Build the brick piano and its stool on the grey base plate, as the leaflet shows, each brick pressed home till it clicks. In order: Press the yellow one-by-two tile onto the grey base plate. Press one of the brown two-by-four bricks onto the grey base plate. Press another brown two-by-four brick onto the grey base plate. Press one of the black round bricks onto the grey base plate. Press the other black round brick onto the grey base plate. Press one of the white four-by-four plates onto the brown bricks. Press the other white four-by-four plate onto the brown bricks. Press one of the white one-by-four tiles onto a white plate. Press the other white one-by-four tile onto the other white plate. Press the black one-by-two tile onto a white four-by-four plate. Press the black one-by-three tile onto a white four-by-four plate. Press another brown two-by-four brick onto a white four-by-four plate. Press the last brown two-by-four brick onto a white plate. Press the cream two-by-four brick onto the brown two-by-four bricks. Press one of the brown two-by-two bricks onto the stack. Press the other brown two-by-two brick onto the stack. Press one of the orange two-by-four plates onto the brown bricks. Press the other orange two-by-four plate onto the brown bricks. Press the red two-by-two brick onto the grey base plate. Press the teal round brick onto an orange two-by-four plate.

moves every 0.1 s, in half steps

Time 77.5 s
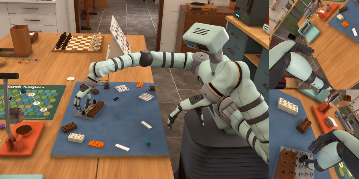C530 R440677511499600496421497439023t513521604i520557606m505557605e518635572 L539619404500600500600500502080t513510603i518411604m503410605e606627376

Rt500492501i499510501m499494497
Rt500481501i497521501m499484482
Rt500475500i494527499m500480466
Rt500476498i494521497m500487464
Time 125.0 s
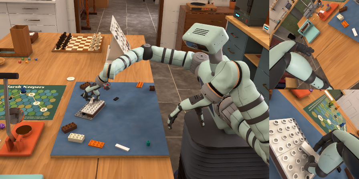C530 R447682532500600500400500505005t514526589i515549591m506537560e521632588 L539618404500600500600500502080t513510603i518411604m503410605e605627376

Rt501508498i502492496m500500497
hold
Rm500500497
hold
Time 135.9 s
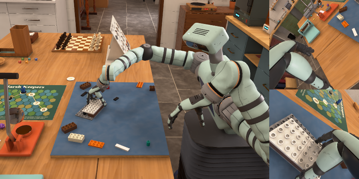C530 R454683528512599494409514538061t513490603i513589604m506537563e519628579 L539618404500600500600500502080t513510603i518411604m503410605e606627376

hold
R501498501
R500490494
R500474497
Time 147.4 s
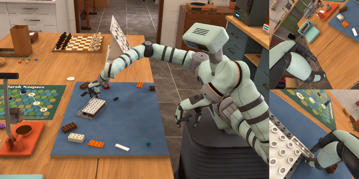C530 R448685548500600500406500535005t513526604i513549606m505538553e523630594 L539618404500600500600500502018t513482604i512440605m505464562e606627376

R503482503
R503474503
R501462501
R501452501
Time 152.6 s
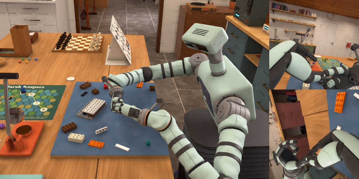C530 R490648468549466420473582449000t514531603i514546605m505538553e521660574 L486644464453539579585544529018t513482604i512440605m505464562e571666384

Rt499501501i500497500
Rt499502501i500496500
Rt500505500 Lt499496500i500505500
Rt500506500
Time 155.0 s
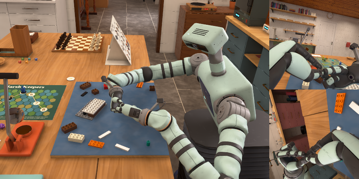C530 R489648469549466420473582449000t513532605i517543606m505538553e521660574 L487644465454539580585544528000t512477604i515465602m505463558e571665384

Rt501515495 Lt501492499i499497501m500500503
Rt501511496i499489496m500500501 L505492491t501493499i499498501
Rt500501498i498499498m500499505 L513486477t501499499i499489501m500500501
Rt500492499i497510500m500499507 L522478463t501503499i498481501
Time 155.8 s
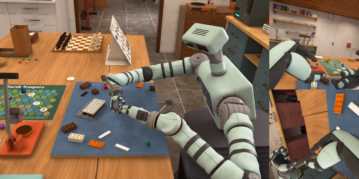C530 R488647471549466420473582449011t513523604i513556606m505537562e521660575 L494638452453539580585544528017t512482604i513440605m505463562e587653377

R498496509m500500501e502508494 L509490492
L501496499
hold
hold
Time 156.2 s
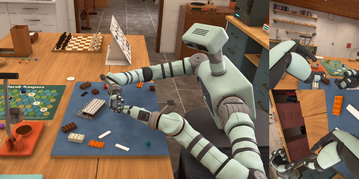C530 R488647472549466420473582449011t513523604i513556605m505537563e521660574 L495637450453539580585544528018t512482604i513440605m505463562e589652376

Lt500502501i500497501
Lt500509502i500488502
Lt500519501i500480501
Lt500524499i500479499
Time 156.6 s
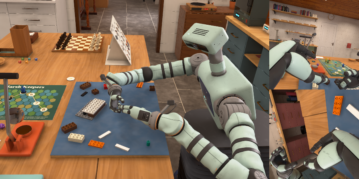C530 R488647472549466420473582449011t513523604i513556605m505537563e521660575 L495637450453539580585544528039t512495606i513424607m505463562e589652376

Lt500520497i500483496
hold
hold
hold
hold
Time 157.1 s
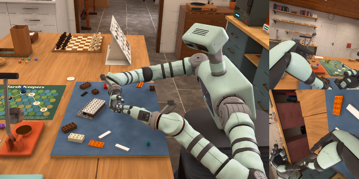C530 R488647472549466420473582449011t513523604i513556605m505537563e521660574 L495637450453539580585544528059t512510603i513414605m505463562e589652376

R505494534511498512500 Lt500494501i500502500
R508490563521496521500 Lt500491500i500507498
R510488573524494524500 L504496504t500487495i500511491
R510488573524492527500 Lt500487488i500509489
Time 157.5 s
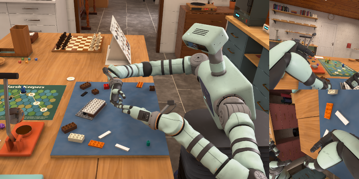C530 R489647482554483418464583459011t513523604i513556605m505537563e521655584 L495637451453539580585544528045t512501603i512424604m505463562e589652376

R510488570526492528500 Lt500489488i500508488
R510490570526492525500 L501498501497502500500t501490491i501509493
R510488573526492525500 L492508512486508498500t501489496i501510496
R510488573524492527500 L483516522474516496500t501491498i501509499
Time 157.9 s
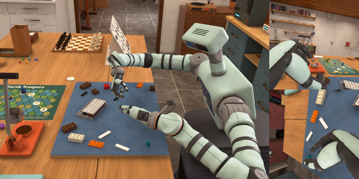C530 R491646498559510420449581472011t513523604i513556605m505537563e523645595 L494639451456543579586545524025t513487591i513435592m505463562e588648376

R511488572524492527500 L479520527470518497500t501495499
R511490572527490527500 L479522521469518496500t500499500
R510490570527492527500 L478520515469516496500
R511488569526492525500 L480516514470516497500t500499500
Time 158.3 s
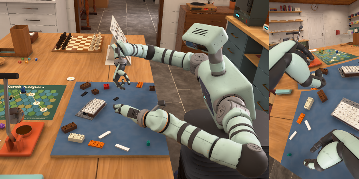C530 R493645513558537427434573484011t513523604i513556605m505537563e527637605 L488645456468561572589545502017t514482591i514441592m505463563e581629379

R511490569526492525500 L480520522469518496500t500501500i500501500
R511490569526492525500 L480522525469518496500t500497499i500504499m500500499
R511490569526492525500 L480522525469520496500t500499500i500501500m500501500
R512488567526492525500 L479520527469520496500i500499500m500501500
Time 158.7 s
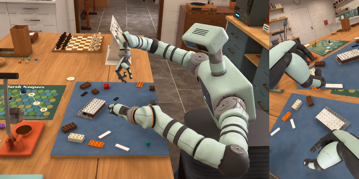C530 R494644529552560440421561493011t513523604i513556605m505537563e533630613 L484651460479578559589540478015t514481590i514443591m505463562e569634381

R514490569526492525500 L477522525469518496500m500500501
R514490569526492525500 L479522524469516496500
R512490567526492525500 L479522524469516496500
R512490567526492525500 L479522524467518498500
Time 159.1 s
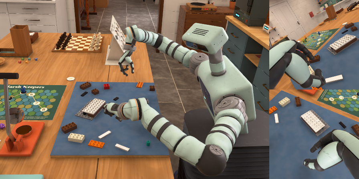C530 R496643545541580456411545499011t513523604i513556605m505537563e541625621 L478657465490591541586529457016t514481591i514441592m505464563e556638388

R512492567526494525500 L480522525469518496500
R514492566526494525500 L480520525469518496500
R514492566526492525500 L479522524470518497500
R514492566524492524500 L479522524470518497500
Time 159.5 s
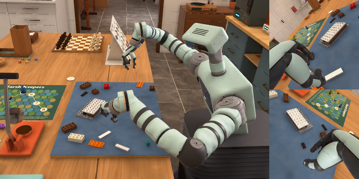C530 R498643558527592472404528501011t513523604i513556605m505537563e551623629 L474662469496597522579516442016t514481591i514441592m505464563e544639397

R514492566524494524500 L479522524467518498500
R512492564526494525500 L482526524470516497500
R512494564526494525500 L490536515483508498500
R513494560523494523500 L497542503
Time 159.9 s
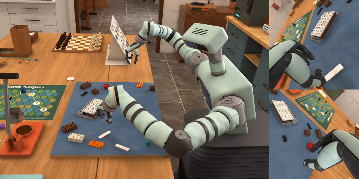C530 R500642576506600494400506499011t513523604i513556605m505537563e564621635 L469670474501600500571499430016t514481591i514441592m505464563e536640406

R511494536515496513500 L503528497500500503500
hold
hold
hold
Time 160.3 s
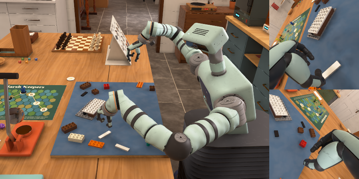C530 R501642581500600500400500498011t513523604i513556605m505537563e569620637 L469674474500600500571500430016t514481591i514441592m505464563e536642405

hold
L503496500500500500500
hold
hold
hold
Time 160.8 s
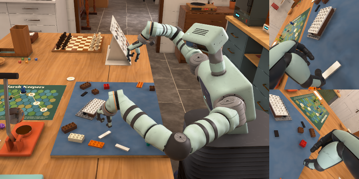C530 R501642581500600500400500498011t513523604i513556605m505537563e569620637 L469674474500600500571500430016t514481591i514441592m505464563e536642405

L501514499
L501532499
L501536499
L501532499
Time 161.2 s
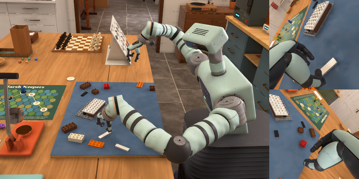C530 R501642581500600500400500498011t513523604i513556605m505537563e569620637 L469681474500600500571500430016t514481591i514441592m505464563e537645405

L503518500
hold
hold
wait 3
L504494498
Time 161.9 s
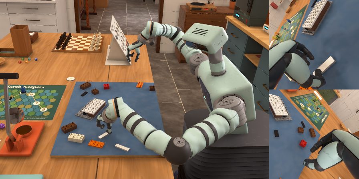C530 R501642581500600500400500498011t513523604i513556605m505537563e569620637 L469683474500600500571500430016t514481591i514441592m505464563e537646405

hold
hold
hold
L500508500
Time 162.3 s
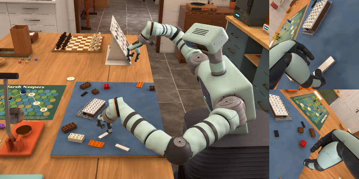C530 R501642581500600500400500498011t513523604i513556605m505537563e569620637 L469683474500600500571500430016t514481591i514441592m505464563e537646405

L500518500
L503522500
L501522499
L501518499
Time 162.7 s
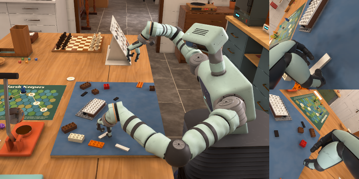C530 R501642581500600500400500498011t513523604i513556605m505537563e569620637 L469688474500600500571500430016t514481591i514441592m505464563e537649405

L503514500
L503512500
L501508499
L501504499
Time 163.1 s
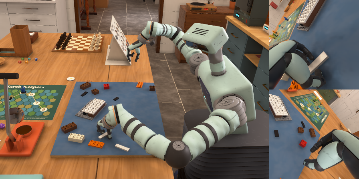C530 R501642581500600500400500498011t513523604i513556605m505537563e569620637 L469690474500600500571500430016t514481590i514441591m505464563e537651405

hold
hold
Lt501497500i500502501
Lt501495500i500504501
hold
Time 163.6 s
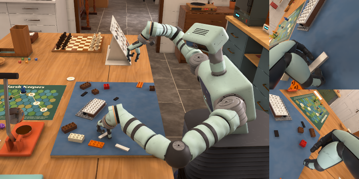C530 R501642581500600500400500498011t513523604i513556605m505537563e569620637 L469690474500600500571500430012t514478590i514442591m505464563e537651405

Li500504501
Lt500498500i500505500
hold
Lt500498500
Lt500498500i500504500
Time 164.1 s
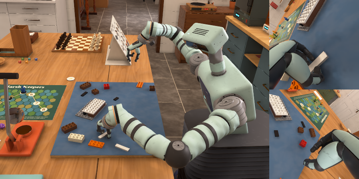C530 R501642581500600500400500498011t513523604i513556605m505537563e569620637 L469690474500600500571501430008t515475590i515445591m505464563e537651405

Lt500498500i500504501
Lt500498500i500504501
Lt500498500i500504501
Lt500501500i501505500
Lt500499499i500502499m500500499
Lt501496498i501505498m500500497
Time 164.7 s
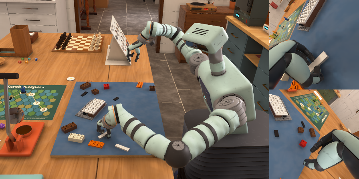C530 R501642581500600500400500498011t513523604i513556605m505537563e569620637 L469690474500600500571500430006t515474590i515448591m505464563e537651405

Lt501493497i501507497
Lm500500497
Lt500493497i501507497m500500497
hold
Lm500500497
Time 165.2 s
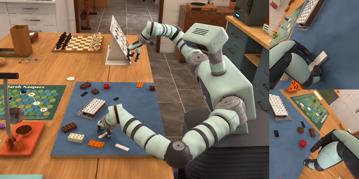C530 R501642581500600500400500498011t513523604i513556605m505537563e569620637 L469691474500600500571500430004t515473590i515448590m505463558e537651405

L504498498t501493497
L504492498
L503480500i501508497m500500498
L501466499
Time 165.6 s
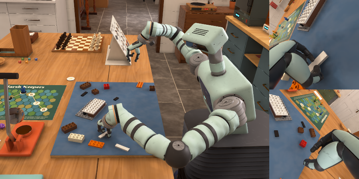C530 R501642581500600500400500498011t513523604i513556605m505537563e569620637 L469689474500600500571500430004t515473590i515448591m505463556e537650405

L501446499
L500428506m500499498
L492432533501494499500
L479446562501488496500
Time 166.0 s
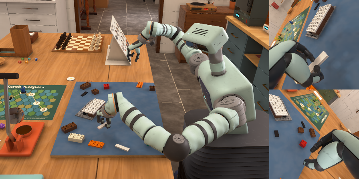C530 R501642580500600500400500498011t513523604i513556605m505537563e569620637 L468676477500600500573500431004t515473590i515449591m505463553e535643408

L473462581500486497500
L473476591501484499500
L471486592503482500500
L471492592503482500500
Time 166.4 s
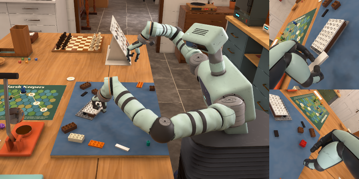C530 R501642581500600500400500498011t513523604i513556605m505537563e569620637 L461670496503600501580498440004t515473590i515449591m505462553e525639425

L471498592500482500500
L471502592500482500500
L471506592501482499500
L471512589503482500500
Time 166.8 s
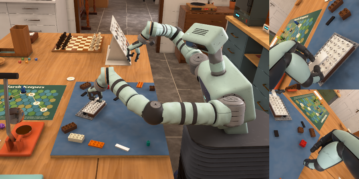C530 R501642581500600500400500498011t513523604i513556605m505537563e569620637 L454671517506600502588496452004t515473590i515449591m505462553e520637449

L475518579501484501500
L480522565501488501500
L490526542501492501500
L497526519500496503500
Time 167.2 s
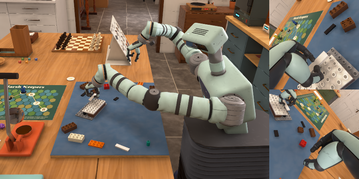C530 R501642581500600500400500498011t513523604i513556605m505537563e569620637 L449676531507600503592495460004t515473590i515449591m505462553e522638470

L500516506500498503500
hold
hold
L505498497
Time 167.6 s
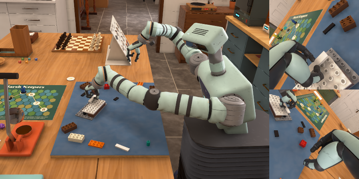C530 R501642581500600500400500498011t513523604i513556605m505537563e569620637 L449679533506600503592496461004t515473590i515449591m505462553e523639472

hold
hold
L507504495499504504500
L508510494499506507500
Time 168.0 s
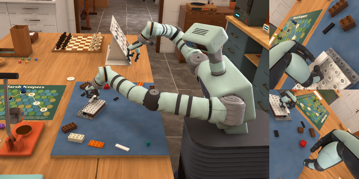C530 R501642581500600500400500498011t513523604i513556605m505537563e569620637 L449679533504600503592497460004t515473590i515449591m505462553e522639470

L507508493500504506500
hold
L504500498
hold
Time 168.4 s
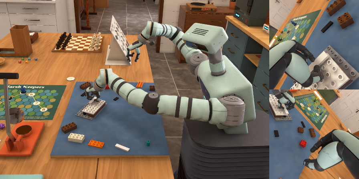C530 R501642581500600500400500498011t513523604i513556605m505537563e569620637 L449681532502600503591499458004t515473590i515449591m505462553e522641468

L504500498
hold
L505500497
L505502497
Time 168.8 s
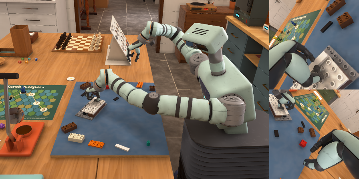C530 R501642581500600500400500498011t513523604i513556605m505537563e569620637 L449682532502600503591499458004t515473590i515448591m505462553e522641468

L503504497
L503504497
hold
hold
L504502498t500497499i501504498
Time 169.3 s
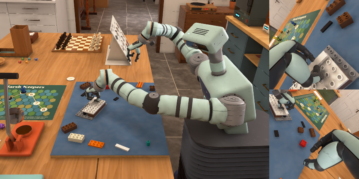C530 R501642581500600500400500498011t513523604i513556605m505537563e569620637 L449682532502600503591499458005t515473589i515448591m505462553e522641468

L504498498t500500501i500501500
Lt500501500i500499500
L504496496t500502500i500498500
L504488496t500503501i500497500
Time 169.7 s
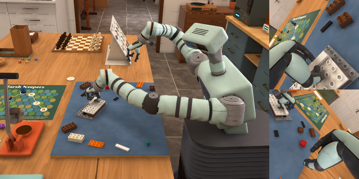C530 R501642581500600500400500498011t513523604i513556605m505537563e569620637 L449682532502600503591499458007t516474589i515447591m505462553e522641468

R503496497 L503480497t499503501
L504484498t499502500i499498500m500500501
Lt499501500m500501505
Li500499500m500500505
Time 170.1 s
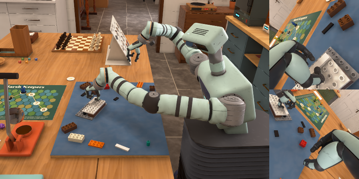C530 R501642581500600500400500498011t513523604i513556605m505537563e569620637 L449679532502600503591499458010t515476590i514445591m505463556e522640468

Lt500501500i500499500m500500505
Lm500500505
hold
L507496495
